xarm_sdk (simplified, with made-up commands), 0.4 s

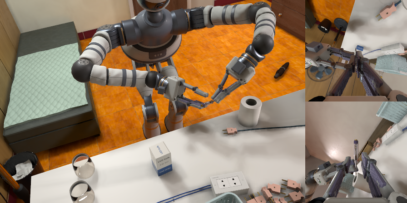R 567 38 164, 83 56 4, 28 -34 -90, 30. L 574 93 164, 22 -77 -60, 87 43 -23, 3. Camera 1192 -226 766, -74 11 -66, 24 97 -11
right.set_servo_cartesian([567.4, 37.9, 163.8, -87.3, -25.8, -57.0])
right.set_gripper_position(211)
left.set_servo_cartesian([574.4, 93.2, 163.5, -158.8, 49.9, 132.7])
left.set_gripper_position(19)

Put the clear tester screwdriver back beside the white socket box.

right.set_servo_cartesian([544.7, 15.3, 137.0, -88.6, -25.6, -55.5])
right.set_gripper_position(0)
left.set_servo_cartesian([597.0, 90.9, 145.3, -168.9, 47.2, 124.2])
left.set_gripper_position(0)
